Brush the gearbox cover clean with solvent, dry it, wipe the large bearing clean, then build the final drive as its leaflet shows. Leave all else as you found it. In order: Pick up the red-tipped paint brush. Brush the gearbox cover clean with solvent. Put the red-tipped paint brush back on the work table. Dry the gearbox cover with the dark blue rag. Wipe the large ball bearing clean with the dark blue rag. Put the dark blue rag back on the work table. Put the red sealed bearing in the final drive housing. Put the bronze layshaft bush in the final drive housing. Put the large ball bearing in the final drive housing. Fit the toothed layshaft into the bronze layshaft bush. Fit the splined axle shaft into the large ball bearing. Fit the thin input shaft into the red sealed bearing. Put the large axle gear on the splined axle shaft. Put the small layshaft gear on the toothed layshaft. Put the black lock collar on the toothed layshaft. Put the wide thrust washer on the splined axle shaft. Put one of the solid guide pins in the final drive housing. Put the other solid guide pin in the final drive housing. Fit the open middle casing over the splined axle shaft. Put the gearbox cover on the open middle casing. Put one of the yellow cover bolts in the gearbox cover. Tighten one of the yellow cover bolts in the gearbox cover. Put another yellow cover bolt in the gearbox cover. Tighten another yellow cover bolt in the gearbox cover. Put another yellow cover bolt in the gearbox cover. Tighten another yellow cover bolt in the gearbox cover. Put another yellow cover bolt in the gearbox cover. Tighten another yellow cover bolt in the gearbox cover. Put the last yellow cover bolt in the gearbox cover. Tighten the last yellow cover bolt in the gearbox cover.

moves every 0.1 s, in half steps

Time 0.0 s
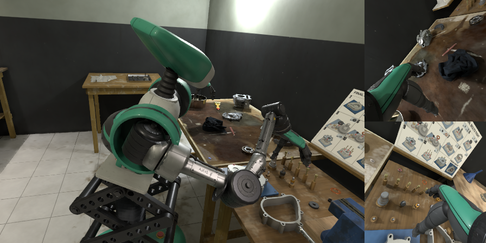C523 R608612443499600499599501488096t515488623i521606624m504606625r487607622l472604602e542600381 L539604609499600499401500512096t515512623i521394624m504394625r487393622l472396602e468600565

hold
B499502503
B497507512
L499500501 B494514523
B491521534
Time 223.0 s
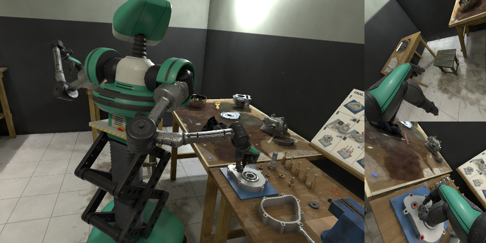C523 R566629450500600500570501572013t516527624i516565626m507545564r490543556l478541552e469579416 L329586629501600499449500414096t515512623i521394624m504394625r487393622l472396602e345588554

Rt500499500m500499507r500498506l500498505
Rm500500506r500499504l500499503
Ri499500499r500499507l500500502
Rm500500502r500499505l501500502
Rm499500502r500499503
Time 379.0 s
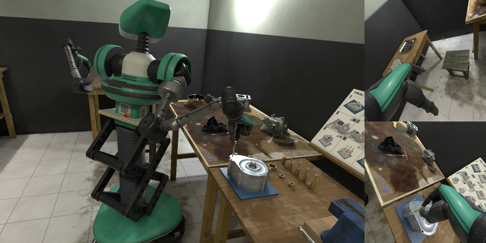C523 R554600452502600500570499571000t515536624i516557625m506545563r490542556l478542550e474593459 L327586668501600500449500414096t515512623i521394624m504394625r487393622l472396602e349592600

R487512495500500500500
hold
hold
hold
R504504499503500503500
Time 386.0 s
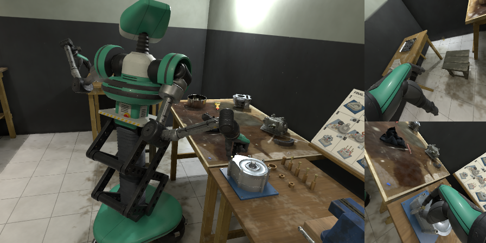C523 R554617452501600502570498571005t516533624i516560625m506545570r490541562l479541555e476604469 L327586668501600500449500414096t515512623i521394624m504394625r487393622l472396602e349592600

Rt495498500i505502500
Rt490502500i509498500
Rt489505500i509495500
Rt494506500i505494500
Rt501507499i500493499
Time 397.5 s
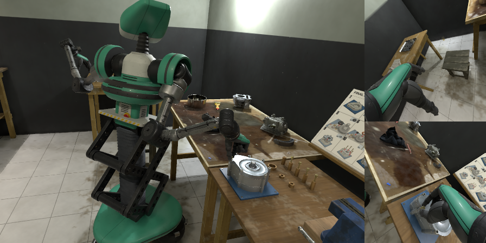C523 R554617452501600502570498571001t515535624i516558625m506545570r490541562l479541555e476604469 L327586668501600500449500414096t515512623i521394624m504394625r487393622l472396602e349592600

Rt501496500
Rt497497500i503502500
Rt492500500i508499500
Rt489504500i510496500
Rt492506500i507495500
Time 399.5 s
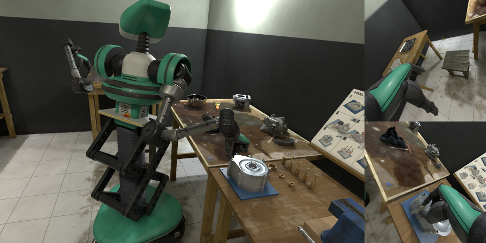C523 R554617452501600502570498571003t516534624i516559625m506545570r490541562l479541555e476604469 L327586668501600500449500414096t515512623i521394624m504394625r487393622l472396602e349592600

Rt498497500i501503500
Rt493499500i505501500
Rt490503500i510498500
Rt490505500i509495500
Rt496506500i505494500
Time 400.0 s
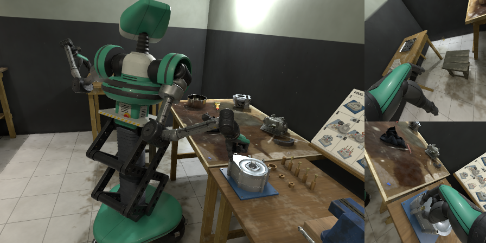C523 R554617452501600502570498571001t505535624i526557625m506545570r490541562l479541555e476604469 L327586668501600500449500414096t515512623i521394624m504394625r487393622l472396602e349592600

Rt502508500i499493499
Rt506509499i495491498
Rt507508498i495492497
Rt507505499i497495498
Ri498496498
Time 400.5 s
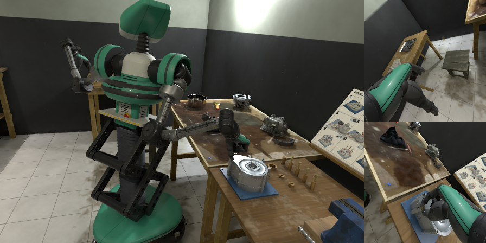C523 R554617452501600502570498571000t508539624i523553625m506545570r490541562l479541555e475604469 L327586668501600500449500414096t515512623i521394624m504394625r487393622l472396602e349592600

Rt508505499i498496498
Rt508506498i497495498
Rt508506497i497494497
Rt508507497i497494497
Ri497493497
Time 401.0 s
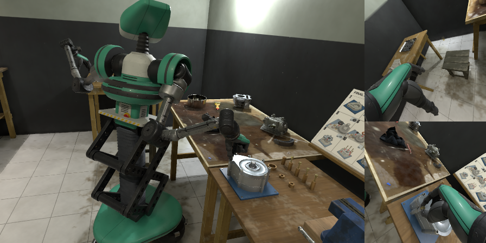C523 R554617452501600502570498571000t512537624i518556625m506545570r490541562l479541555e476604469 L327586668501600500449500414096t515512623i521394624m504394625r487393622l472396602e349592600

Rt507508498
hold
Rt503498500i500502500
Rt502495500i499505500
Rt500496500i500504500
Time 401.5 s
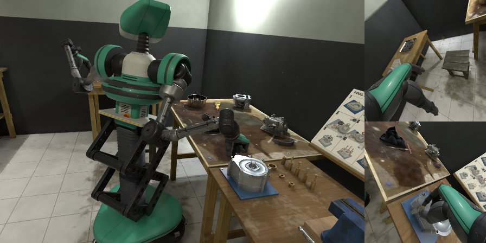C523 R554617452501600502570498571004t516533624i516560625m506545570r490541562l479541555e476604469 L327586668501600500449500414096t515512623i521394624m504394625r487393622l472396602e349592600

Rt495498500i504502500
Rt491502500i508499500
Rt490504500i510496500
Rt493506500i506495500
Rt499507499i501494499
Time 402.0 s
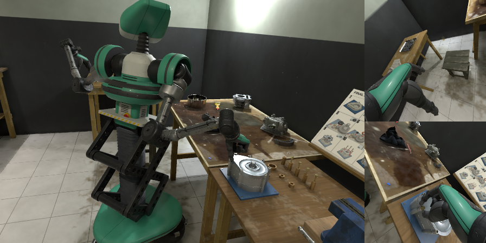C523 R554617452501600502570498571000t505537624i526556625m506545570r490541562l479541555e476604469 L327586668501600500449500414096t515512623i521394624m504394625r487393622l472396602e349592600

Rt505508499i497492498
Rt508508499i496491498
Rt508505499i497495499
hold
Ri497496498
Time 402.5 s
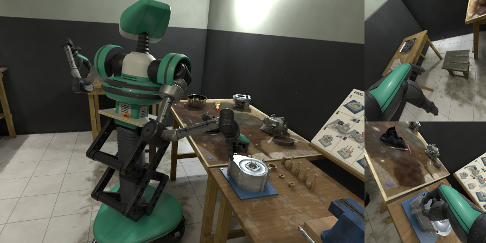C523 R554617452501600502570498571000t508539624i523553625m506545570r490541562l479541555e476604469 L327586668501600500449500414096t515512623i521394624m504394625r487393622l472396602e349592600

Rt507505498
Rt508506498i497495497
Ri497494497
Rt508507497i497494497
Rt508508497
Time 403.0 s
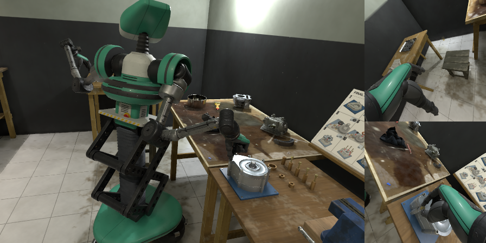C523 R554617452501600502570498571000t512537624i518556625m506545570r490541562l479541555e476604469 L327586668501600500449500414096t515512623i521394624m504394625r487393622l472396602e349592600

hold
Rt504499500i499501500
Rt503496500i498504500
Rt502495500i499504500
Rt498497500i502503500
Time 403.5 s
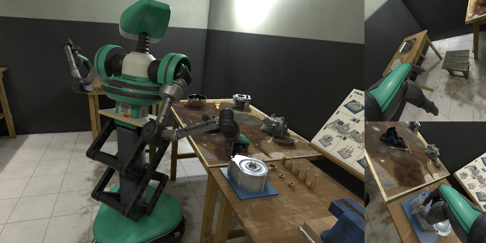C523 R554617452501600502570498571005t516532624i516560625m506545570r490541562l479541555e476604469 L327586668501600500449500414096t515512623i521394624m504394625r487393622l472396602e349592600

Rt493500500i507500500
Rt489504500i509497500
R500500500t490505500i508495500
Rt496506500i503494500
Rt503508499i498493498
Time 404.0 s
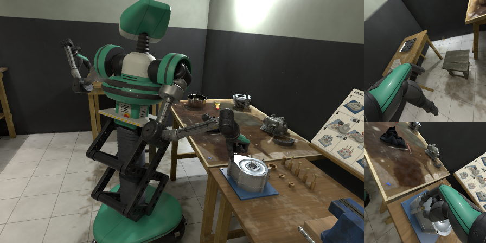C523 R554617452501600502570498571000t505538624i526555625m506545570r490541562l479541555e476604469 L327586668501600500449500414096t515512623i521394624m504394625r487393622l472396602e349592600

Rt507509499i496491498
Rt508506499i496494498
hold
Rt507504499i497496498
Rt507505499
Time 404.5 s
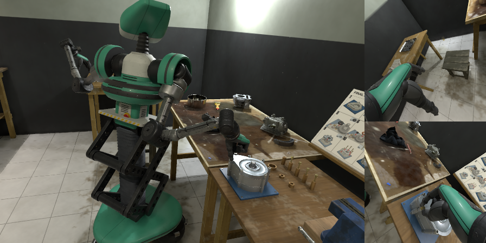C523 R554617452501600502570498571000t509539624i522554625m506545570r490541562l479541555e476604469 L327586668501600500449500414096t515512623i521394624m504394625r487393622l472396602e349592600

Rt508506498i497495498
hold
Rt508507497i497494497
Rt508508497
hold
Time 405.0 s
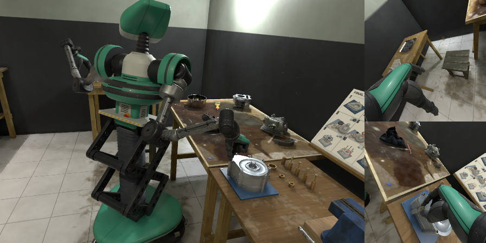C523 R554617452501600502570498571000t513537624i517557625m506545570r490541562l479541555e476604469 L327586668501600500449500414096t515512623i521394624m504394625r487393622l472396602e349592600

Rt504500500i499500500
Rt503497500i499503500
Rt503495500i499504500
Rt499496500i500503500
Rt494499500i504501500
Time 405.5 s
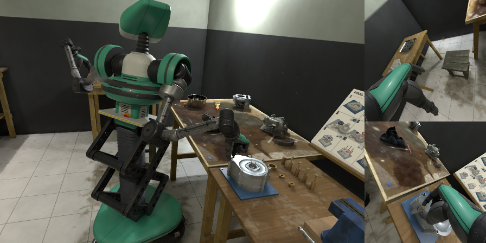C523 R554617452501600502570498571006t516532624i516561625m506545570r490541562l479541555e476604469 L327586668501600500449500414096t515512623i521394624m504394625r487393622l472396602e349592600

Rt490502500i508498500
Rt490505500i510496500
Rt494506500i506495500
Rt500507499i500494499
Rt506509499i496492498
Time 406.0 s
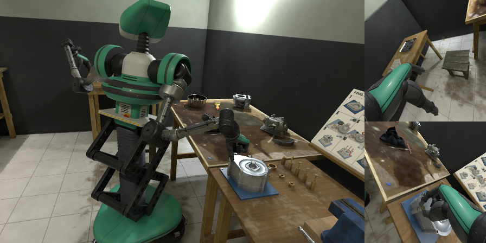C523 R554617452501600502570498571000t506539624i525554625m506545570r490541562l479541555e476604469 L327586668501600500449500414096t515512623i521394624m504394625r487393622l472396602e349592600

R500500500t507508498i495491497
Rt507505499i497495498
Rt507504499
Rt508505499i498495498
Ri497495498
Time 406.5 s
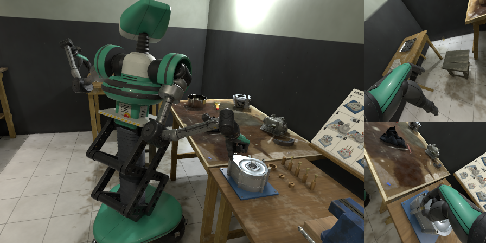C523 R554617452501600502570498571000t509539624i522554625m506545570r490541562l479541555e476604469 L327586668501600500449500414096t515512623i521394624m504394625r487393622l472396602e349592600

Rt508506498i497495498
Rt508506497i496494497
Rt508507497
hold
Rt506509498i500492498
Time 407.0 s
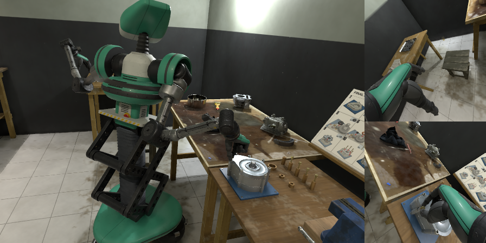C523 R554617452501600502570498571000t514536624i516557625m506545570r490541562l479541555e476604469 L327586668501600500449500414096t515512623i521394624m504394625r487393622l472396602e349592600

Rt503499500i499502500
Rt503496500i499504500
Rt502495500i500504500
Rt497497500i503503500
Rt491500500i507500500
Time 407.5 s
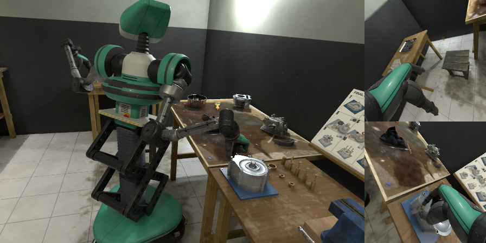C523 R554617452501600502570498571006t515532624i518561625m506545570r490541562l479541555e475604469 L327586668501600500449500414096t515512623i521394624m504394625r487393622l472396602e349592600

Rt489504500i510497500
Rt492506500i508495500
Rt498507499i503494499
Rt504508499i497492498
Rt507509499i495491498
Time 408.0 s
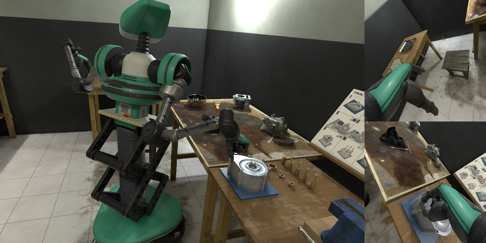C523 R554617451501600502570498571000t507540624i524553624m506545570r490541562l479541555e475604469 L327586668501600500449500414096t515512623i521394624m504394625r487393622l472396602e349592600

Rt507505500i496494499
Rt507505499
Ri498496498
Rt507505498i497495497
Rt508506498
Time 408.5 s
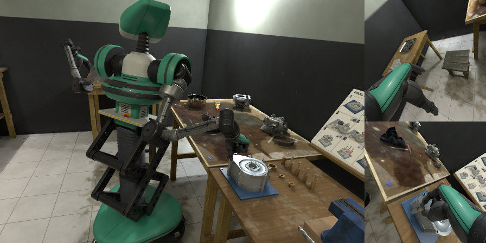C523 R554617452501600502570498571000t509538624i521555625m506545570r490541562l479541555e476604469 L327586668501600500449500414096t515512623i521394624m504394625r487393622l472396602e349592600

Rt508506498i497494498
Rt508507498i497494498
Rt508508497
Ri499492497
Rt504500500i499501500
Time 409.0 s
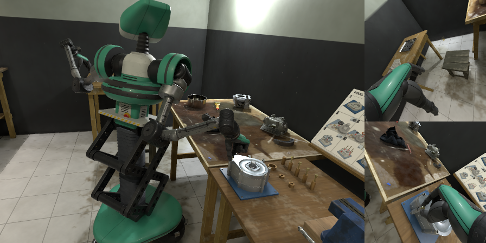C523 R554617452501600502570498571000t514536624i517557625m506545570r490541562l479541555e476604469 L327586668501600500449500414096t515512623i521394624m504394625r487393622l472396602e349592600

Rt503497500i499504500
Rt502496500i499505500
Rt498497499i501503499
Rt493499500i505501500
Rt490502500i509497500
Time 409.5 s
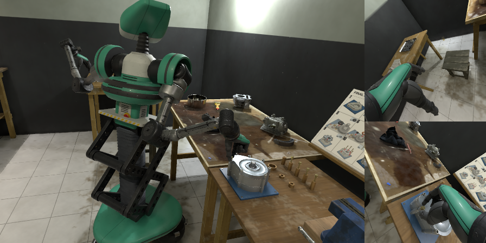C523 R554617452501600502570498571006t512532624i519561625m506545570r490541562l479541555e476604469 L327586668501600500449500414096t515512623i521394624m504394625r487393622l472396602e349592600

R500500500t490505500i509495500
Rt495506499i505494499
Rt502507500i500493499
Rt507508499i496492498
Rt507508499i495492498
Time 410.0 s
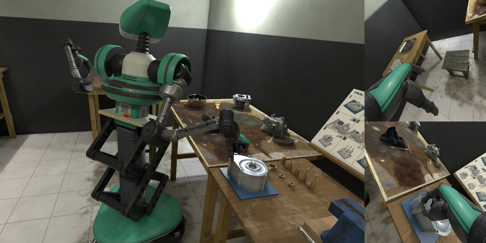C523 R554617451501600502570498571000t507540624i524553625m506545570r490541562l479541555e475604469 L327586668501600500449500414096t515512623i521394624m504394625r487393622l472396602e349592600

Rt507505499i497496498
Rt507504499
Rt508505499i498496498
Rt508505498i497495498
Rt508506498i496495498
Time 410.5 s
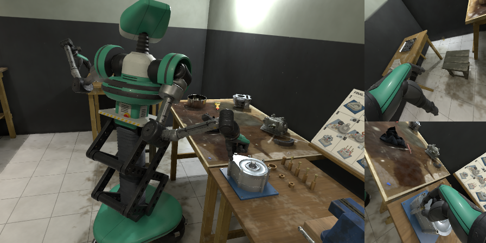C523 R554617452501600502570498571000t510538624i521555625m506545570r490541562l479541555e475604469 L327586668501600500449500414096t515512623i521394624m504394625r487393622l472396602e349592600

Rt508506498
Rt508507497i497493497
Rt507508497
hold
Rt503498500i500502500
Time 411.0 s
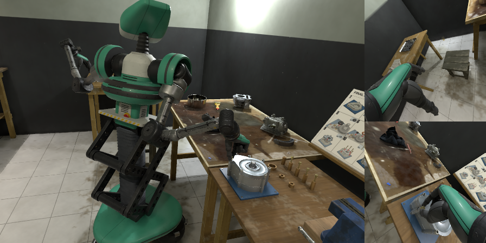C523 R554617452501600502570498571000t515536624i516557625m506545570r490541562l479541555e476605469 L327586668501600500449500414096t515512623i521394624m504394625r487393622l472396602e349592600

Rt502495500i499505500
Rt500496500i500504500
Rt495498500i504502500
Rt491502500i508499500
Rt490504500i510496500
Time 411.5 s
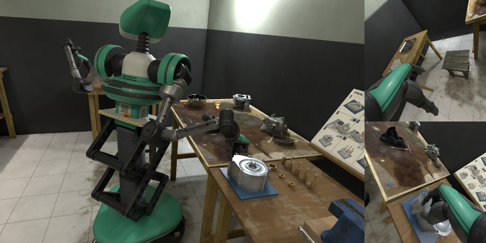C523 R554617452501600502570498571005t510533624i522560625m506545570r490541562l479541555e475604469 L327586668501600500449500414096t515512623i521394624m504394625r487393622l472396602e349592600

Rt493506500i506495500
Rt499507499i501494499
Rt505508499i497492498
Rt507508499i496491498
Rt508505500i497495499
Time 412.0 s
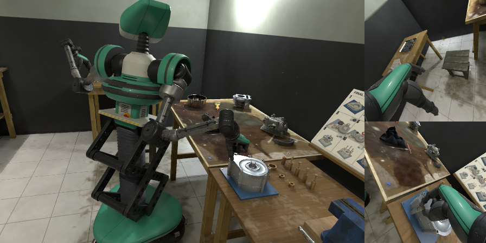C523 R554617451501600502570498571000t507540624i524553625m506545570r490541562l479541555e475604469 L327586668501600500449500414096t515512623i521394624m504394625r487393622l472396602e349592600

hold
Rt507505499i497496498
Rt508505498
Ri497495497
Rt508506497i497494497
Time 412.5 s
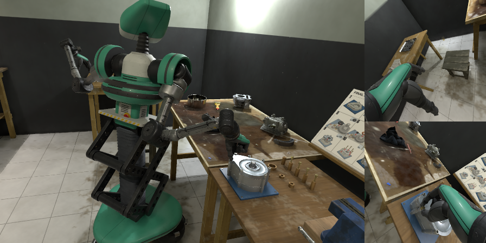C523 R554617452501600502570498571000t510538624i520555625m506545570r490541562l479541555e476604469 L327586668501600500449500414096t515512623i521394624m504394625r487393622l472396602e349592600

Rt508507497i497493497
hold
Rt507508498
Rt504499500i499501500
Rt503496500i498504500
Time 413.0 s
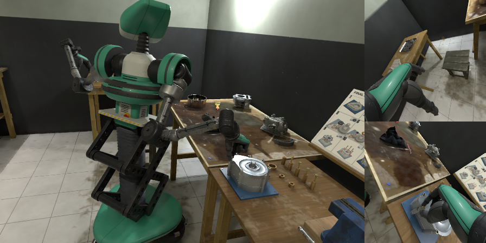C523 R554617452501600502570498571001t515535624i517558625m506545570r490541562l479541555e476605469 L327586668501600500449500414096t515512623i521394624m504394625r487393622l472396602e349592600

Rt502496500i498505500
Rt498497500i502503500
Rt493500500i507500500
Rt489503500i509497500
Rt490505500i508495500
